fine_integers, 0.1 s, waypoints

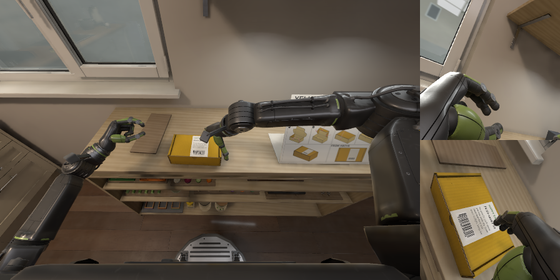R 444 -20 974, -8 -6 -100, 82 56 -10, 96, tips 15 -21 118, 21 115 118, 4 115 120, -12 116 116, -28 113 96. L 478 259 1041, 32 -93 -18, -81 -17 -56, 18, tips 15 -30 124, 24 -63 126, 6 -63 125, -10 -40 66, -22 -39 60. Base. Head 0 49. Camera 101 2 1409, 66 0 -75, 0 -100 0
44440,-1991,97357,-14483,-27401,1392,9600,1513,-2133,11797,2097,11526,11818,421,11538,12009,-1233,11630,11596,-2801,11303,9578,47777,25899,104089,13002,-17121,16996,1782,1516,-3032,12418,2398,-6292,12565,629,-6336,12506,-998,-3993,6587,-2160,-3871,5955,0,0,0,-11,8481

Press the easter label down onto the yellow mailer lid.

45037,729,94942,-14361,-27300,1776,9600,1503,-2116,11790,2163,11483,11779,379,11469,11982,-1257,11584,11623,-2833,11277,9620,47775,25881,104040,12999,-17124,17123,1775,1503,-3045,12417,2383,-6302,12475,627,-6345,12512,-1003,-3987,6592,-2137,-3870,5953,-10,-3,0,-128,8376
